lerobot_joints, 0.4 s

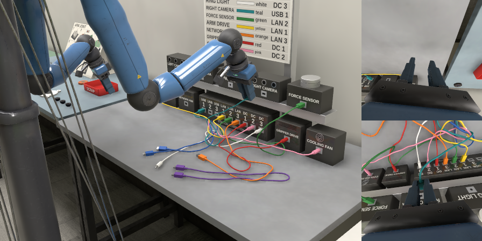R joints 14 11 107 7 -94 -15, 565 -311 189, 42 3 -91, -5 100 0, 15. L joints 29 -13 121 13 -93 -39, 390 328 116, 34 -8 -94, 23 97 0, 34. Torso joints 777. Base. Camera -462 -1209 654, 58 72 -38, 76 -64 -5
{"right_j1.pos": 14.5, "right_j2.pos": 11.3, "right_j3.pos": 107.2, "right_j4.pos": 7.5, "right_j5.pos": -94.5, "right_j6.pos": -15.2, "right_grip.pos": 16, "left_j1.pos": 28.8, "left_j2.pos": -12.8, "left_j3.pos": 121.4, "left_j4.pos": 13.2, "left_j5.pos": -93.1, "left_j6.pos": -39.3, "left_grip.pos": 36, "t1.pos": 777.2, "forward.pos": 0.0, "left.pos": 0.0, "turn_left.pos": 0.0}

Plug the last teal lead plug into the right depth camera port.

{"right_j1.pos": 14.5, "right_j2.pos": 15.3, "right_j3.pos": 101.9, "right_j4.pos": 6.2, "right_j5.pos": -92.9, "right_j6.pos": -12.6, "right_grip.pos": 0, "left_j1.pos": 28.8, "left_j2.pos": -12.9, "left_j3.pos": 121.5, "left_j4.pos": 13.2, "left_j5.pos": -93.1, "left_j6.pos": -39.3, "left_grip.pos": 36, "t1.pos": 777.2, "forward.pos": 0.0, "left.pos": 0.0, "turn_left.pos": 0.0}
